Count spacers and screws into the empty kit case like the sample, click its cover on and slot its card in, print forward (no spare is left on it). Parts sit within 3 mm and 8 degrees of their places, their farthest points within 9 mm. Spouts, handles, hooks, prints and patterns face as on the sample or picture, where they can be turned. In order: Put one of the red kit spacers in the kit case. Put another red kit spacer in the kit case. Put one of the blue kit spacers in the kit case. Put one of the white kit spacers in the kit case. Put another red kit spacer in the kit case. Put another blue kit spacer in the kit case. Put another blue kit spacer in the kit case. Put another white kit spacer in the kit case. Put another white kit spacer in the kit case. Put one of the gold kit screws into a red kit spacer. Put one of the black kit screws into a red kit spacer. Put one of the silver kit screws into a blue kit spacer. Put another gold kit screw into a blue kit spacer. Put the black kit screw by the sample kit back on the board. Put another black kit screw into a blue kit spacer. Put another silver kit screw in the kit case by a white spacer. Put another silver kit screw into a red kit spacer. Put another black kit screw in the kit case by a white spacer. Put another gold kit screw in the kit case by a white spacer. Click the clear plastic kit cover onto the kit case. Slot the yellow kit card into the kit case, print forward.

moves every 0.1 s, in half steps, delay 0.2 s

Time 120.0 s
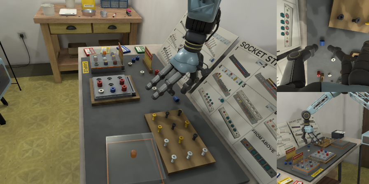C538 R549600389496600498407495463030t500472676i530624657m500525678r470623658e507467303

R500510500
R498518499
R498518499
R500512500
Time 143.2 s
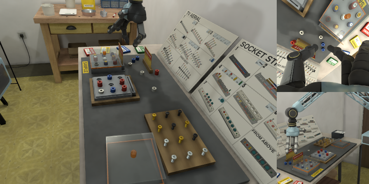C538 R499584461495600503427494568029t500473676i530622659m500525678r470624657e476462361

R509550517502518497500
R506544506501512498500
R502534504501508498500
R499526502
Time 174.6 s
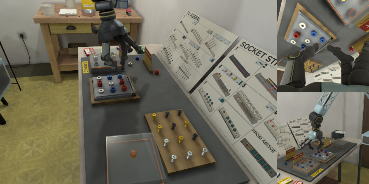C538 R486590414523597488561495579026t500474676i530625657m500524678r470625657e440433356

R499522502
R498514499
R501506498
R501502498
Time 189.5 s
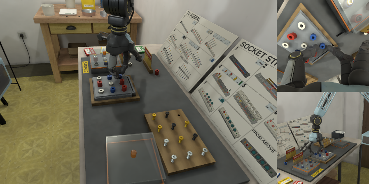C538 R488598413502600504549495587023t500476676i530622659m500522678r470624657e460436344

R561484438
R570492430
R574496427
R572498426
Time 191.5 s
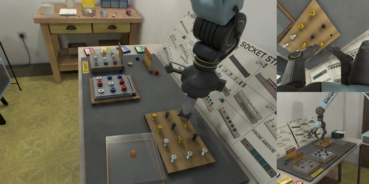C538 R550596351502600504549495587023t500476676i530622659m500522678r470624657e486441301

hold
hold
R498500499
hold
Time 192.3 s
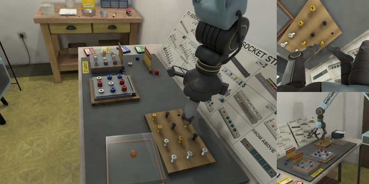C538 R551597350502600504549495587023t500476676i530622659m500522678r470624657e487442302

R498520499
R500518500
R502514501t500502500i500503498m500498500
R500510500t500505500m500495500
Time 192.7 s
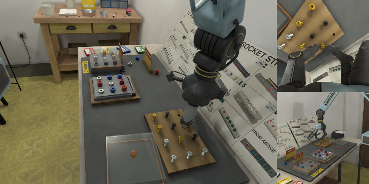C538 R551602350502600504549495587023t500476676i530622659m500522678r470624657e489444303

Rt500505500
R497502501t500505500m500495500
Rt500505500m500495500
R500500500t500505500m500495500
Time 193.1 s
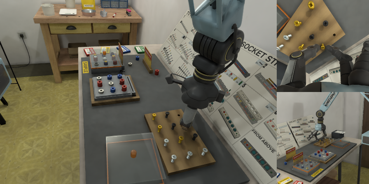C538 R551603350502600504549495587014t500480676i530624657m500518678r470624657e490445303

Rt500501499m500498499
Rt500503498i500498502m500494497r500498502
Rt500506497i500493506m500490495r500494505
Rt500508497m500488495r500493506
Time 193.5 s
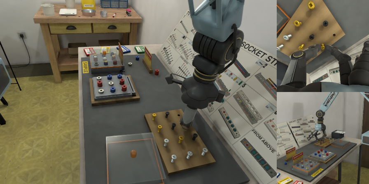C538 R551603350502600504549495587011t500482676i530624657m500516678r470624657e490445303

R500500500i500492506m500489496r500492506
R500498500i500492506r500492506
R500488500i500492506r500492506
R499472502i500492505r500492505
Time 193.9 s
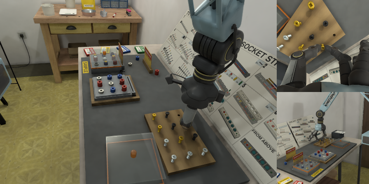C538 R551603350502600504549495587009t500483675i530615664m500515677r470615664e490445303

R494450503i500492505r500492505
R487432511i500492505r500492505e464462486
R468430528i500492505r500492505
R449440545i500492505r500492504
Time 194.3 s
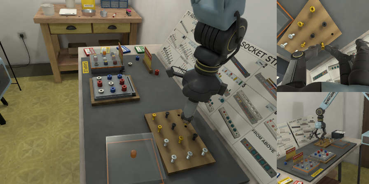C538 R549593351502600504549495587009t500483675i530606671m500515677r470606671e485439301

R434458559i500494503r500493503
R426472564
R426484564r500496502
R425492566i500498501
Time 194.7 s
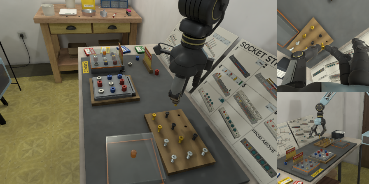C538 R536583363503600504549495587009t500483675i530597675m500515677r470597675e474431306

R423496566
R423498566
R424500567
R425500566
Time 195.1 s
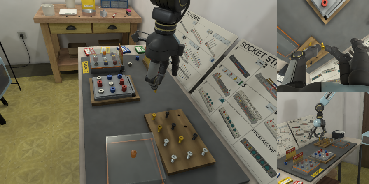C538 R519582377503600504549495587009t500483675i530596676m500515677r470594676e467428315

R426500564
R431500560
R441502551
R450502543
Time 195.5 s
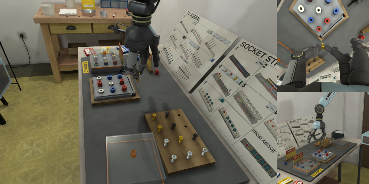C538 R503582391503600504549495587009t500483675i530596676m500515677r470594677e461427323

R460502534
R468502528
R476504521
R483504513
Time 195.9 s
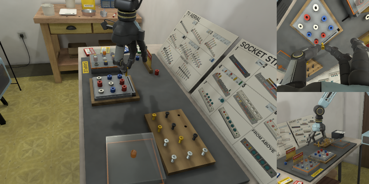C538 R494583399502600504549495587009t500483675i530596676m500515677r470594677e457427329

R489502507
R494502506
hold
R500500500
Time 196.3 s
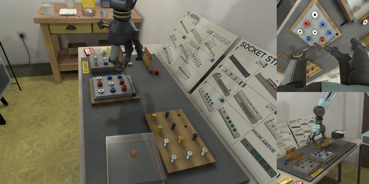C538 R491584402502600504549495587009t500483675i530596676m500515677r470594677e457427331

hold
hold
R500508500
R500516500
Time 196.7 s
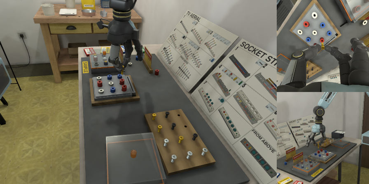C538 R491584402502600504549495587009t500483675i530596676m500515677r470594677e457427331

R501520498
R501520498
R498518499
R499514502
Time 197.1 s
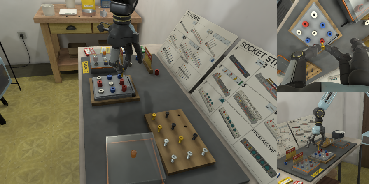C538 R491588402502600504549495587009t500483675i530596676m500515677r470594677e459429333

R500512500
R501510498
R501506498
R500502500
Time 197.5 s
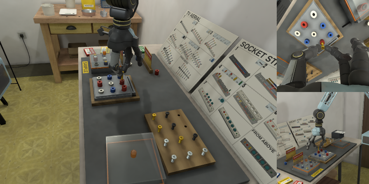C538 R491591402502600504549495587009t500483675i530596676m500515677r470594677e460430334

hold
R500500500
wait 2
R500508500
R498516499
R498520499
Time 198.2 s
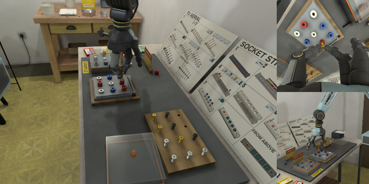C538 R491591402502600504549495587009t500483675i530596676m500515677r470594677e460431335

R498520499t500505498m500492497
R501520498t500502499m500497499
R500518500t500499500m500501500
R500512500
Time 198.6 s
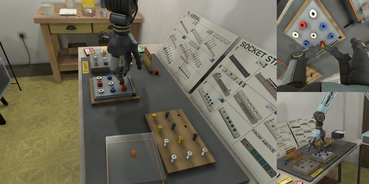C538 R491596402502600504549495587009t500483675i530596676m500515678r470594677e462433337

R500506500t500499500m500501500
Rt500499500
Rt500497500m500503500
Rt500494500i500510495m500505500r500510495
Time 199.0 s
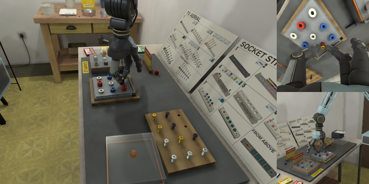C538 R491598402502600504549495587013t500481676i530596676m500517678r470594677e462434338

Ri500517490r500519490
Ri500517490r500523486
R500494500i500515490
R500480500i500514490r500511491
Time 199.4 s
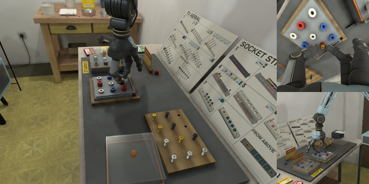C538 R491598402502600504549495587022t500476676i530607670m500521678r470607670e462434338

R512472486i500510492r500508493
R537474464500502500500i500506494r500506495
R561480443500504500500i500503497
R572488431500504500500i500503497
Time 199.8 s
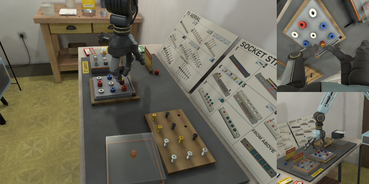C538 R493594400503600504549495587024t500475676i530622659m500522678r470622659e462431333

R578494425500504500500i500503497
R579498423500504500500e537506443
R579500423500506500500i500505496
R578502425500506500500
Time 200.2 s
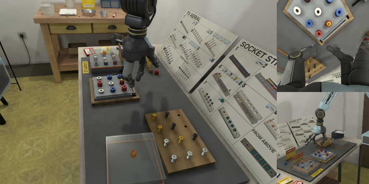C538 R509592385503600504551495586024t500475676i530621660m500522678r470624657e469431321

R571506432500504500500i500504496
R563508439500504500500i500501499
R552508449
R541510461498502499500
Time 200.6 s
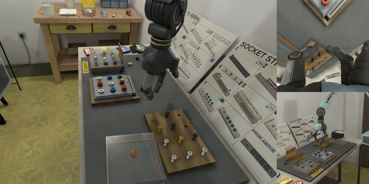C538 R525592369502600505554495584024t500475676i530625657m500522678r470624657e476433312

R532512472
R521514480
R512512486
R506510494
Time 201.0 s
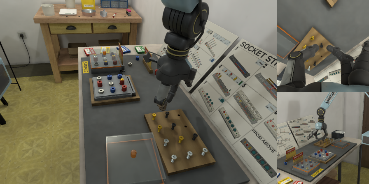C538 R534595361502600504556495583024t500475676i530625657m500522678r470624657e480436308

R501508498
hold
hold
hold
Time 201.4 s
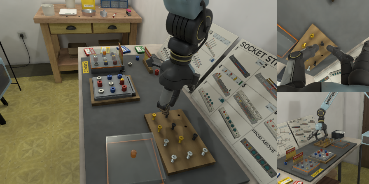C538 R535597360502600504556495583024t500475676i530625657m500522678r470624657e481437308

R500508500
R501516498
R503520499
R502520501
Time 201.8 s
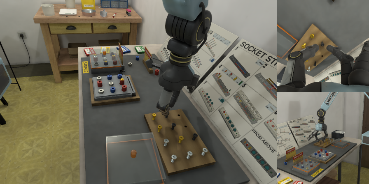C538 R535599360502600504556495583024t500475676i530625657m500522678r470624657e482438309

R500518500
R500514500t500501500m500498500
R500508500t500505500m500495500
R500506500
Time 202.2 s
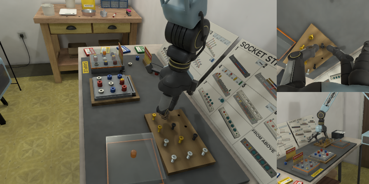C538 R535603360502600504556495583023t500475676i530625657m500522678r470624657e484440310

Rt500505500m500495500
Rt500505500m500495500
Rt500505500m500495500
Rt500501500m500499500
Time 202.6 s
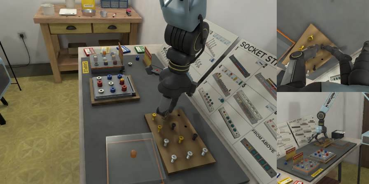C538 R535603360503600504556495583013t500481676i530625657m500516678r470624657e484441311

Rt500502499i500498502m500495498r500498501
Rt500505497i500494505m500490495r500494505
Rt500507497i500493506m500488495r500493506
Ri500493506r500492506
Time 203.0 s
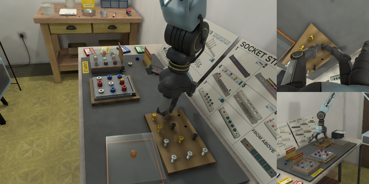C538 R535603360503600504556495583010t500482676i530623659m500515678r470622659e484441311

R500496500t500507497i500492506r500492506
R500486500i500492506r500492506
R497470501i500492506r500492505
R493444505t500507498i500492505m500489496r500492505
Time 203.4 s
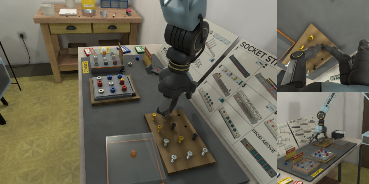C538 R535602360503600504556495583009t500482675i530613666m500514677r470613666e483440310

R484426512r500492505
R461426528i500497502r500492505
R439440546i500496502r500492504
R425460558
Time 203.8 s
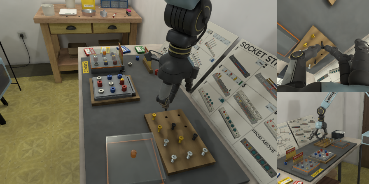C538 R531588363503600504556495583009t500482675i530606671m500514678r470603672e474432308

R418478563
R418490563i500497502r500496501
R419498562i500496502
R427500555
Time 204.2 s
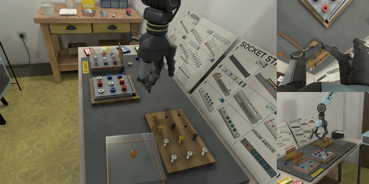C538 R514582376503600504556495583009t500482676i530602673m500514678r470597675e463426315

R439502546i500499500
R451502537i500499500
R461502528i500498501
R471504523
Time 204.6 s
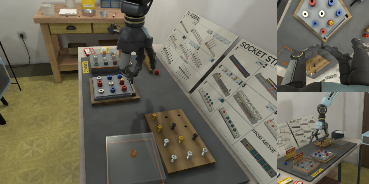C538 R500583387503600504556495583009t500482676i530598675m500514678r470594676e458425322

R479504516i500497501
R488504509
R493504505
R496502502
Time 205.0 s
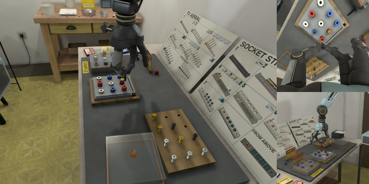C538 R495583390503600504556495583009t500482676i530595676m500514678r470594676e456425324

hold
hold
hold
R501508498
R503516499
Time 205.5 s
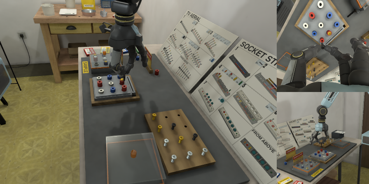C538 R494584391503600504556495583009t500482676i530595676m500514678r470594676e456425325

R502520501
R500520500
R500518500
R500516500
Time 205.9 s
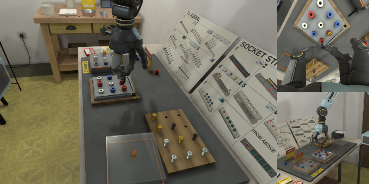C538 R495587391502600504556495583009t500482676i530595676m500514678r470594676e459427327

R500512500
R501508498
R501506498
R500504500
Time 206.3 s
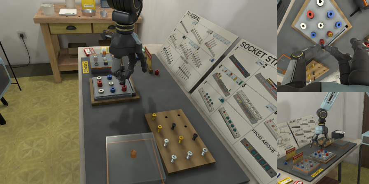C538 R495590391503600504556495583009t500482676i530595676m500514678r470594676e460428328

hold
hold
hold
R498508499
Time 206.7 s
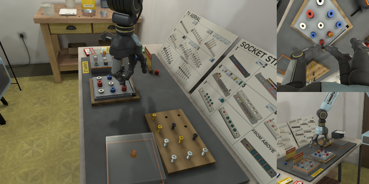C538 R495591391503600504556495583009t500482676i530595676m500514678r470594676e460428329

R497516498
R498520499
R500520500t500505498m500492497
R501520498t500502499m500497499
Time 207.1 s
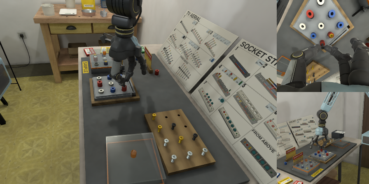C538 R494594391503600504556495583009t500482676i530595676m500514678r470594676e461430330

R501516498t500499500m500501500
R500512500
R500508500t500499500m500501500
Rt500499500
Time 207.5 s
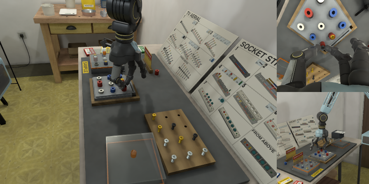C538 R494598391503600504556495583012t500481676i530595676m500516678r470594676e463432332

Rt500496500i500504498m500503500r500504498
Rt500493500i500512494m500506500r500512494
Rt500495500i500517491r500516491
Ri500516490r500520488
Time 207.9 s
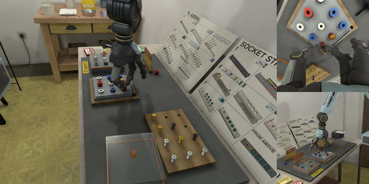C538 R494598391503600504556495583018t500478676i530599674m500519678r470598674e463432333

R498492499i500516489
R500480500i500513490r500510494
R512472486500502500500i500510492r500507495
R535474463r500506495
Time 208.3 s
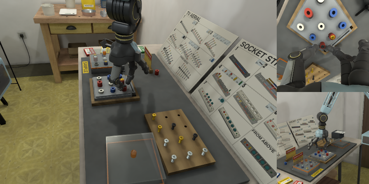C538 R494596391503600504556495583024t500475676i530619662m500522678r470618662e462431331

R557482441
R569490429500502500500r500503497
R572494423500504500500i500501499
R572496423500504500500e532504440
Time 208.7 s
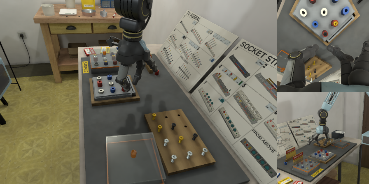C538 R505592379503600504557495582024t500475676i530624658m500522678r470624658e465429322

R574500423500504500500e533508443
R575502421
R572500423500502500500
R572498423500504500500
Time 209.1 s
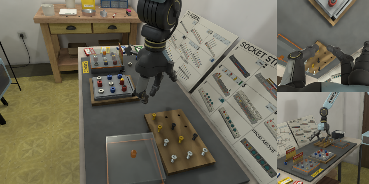C538 R521592362503600504559495581024t500475676i530625657m500522678r470624657e472430309

R573500422
R574500423498504499500
R572502423
R570502427501502498500
